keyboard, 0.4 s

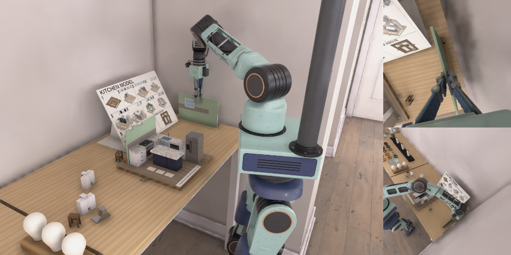R 41 523 1524, 0 100 0, 53 0 85, 5. Base. Camera 662, 1 41 91, 100 -1 0

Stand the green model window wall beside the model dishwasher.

> r21 s1 x5
